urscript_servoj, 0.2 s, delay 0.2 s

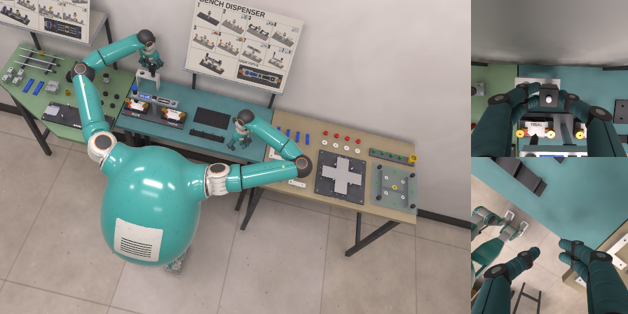R joints 91 99 -50 138 -74 89 -66, 353 -280 901, -1 -1 -100, 64 -77 0, 29, tips 0 -23 146, 12 22 147, -12 22 147. L joints 120 65 -74 82 -88 89 -45, 633 217 965, 22 0 -98, 0 -100 0, 24, tips 0 20 145, 12 -21 147, -12 -21 146. Torso joints 372. Base. Camera -586 -262 2462, 49 -1 -87, 22 -97 13
servoj([1.5848, 1.7354, -0.8703, 2.4054, -1.2958, 1.5546, -1.1555]) # right
rq_move(197) # right
set_thumb([0.000, -0.023, 0.146]) # right
set_index([0.012, 0.022, 0.147]) # right
set_middle([-0.012, 0.022, 0.147]) # right
servoj([2.0945, 1.1358, -1.2918, 1.4397, -1.5296, 1.5523, -0.7907]) # left
rq_move(206) # left
set_thumb([0.000, 0.020, 0.145]) # left
set_index([0.012, -0.021, 0.147]) # left
set_middle([-0.012, -0.021, 0.146]) # left
set_torso([0.372])
set_base([0.000, 0.000, 0.0000])

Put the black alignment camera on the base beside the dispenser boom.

servoj([1.5847, 1.7369, -0.8700, 2.4055, -1.2953, 1.5539, -1.1566]) # right
set_index([0.012, 0.023, 0.146]) # right
set_middle([-0.012, 0.023, 0.146]) # right
servoj([2.1764, 1.1496, -1.2902, 1.6158, -1.4816, 1.6075, -0.6194]) # left
rq_move(237) # left
set_thumb([0.000, 0.009, 0.141]) # left
set_index([0.012, -0.011, 0.144]) # left
set_middle([-0.012, -0.013, 0.144]) # left
set_base([0.000, 0.000, -0.0001])
